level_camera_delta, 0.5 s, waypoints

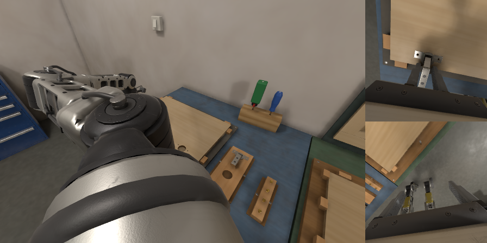R 363 256 -138, 0 100 0, 31 0 -95, 110. L -230 457 571, 0 100 0, 77 0 -64, 29. Base. Head 72 39. Camera 1305, 0 63 78, 100 0 0

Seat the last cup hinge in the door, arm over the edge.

R500500500 L500489499500500500505 E499500
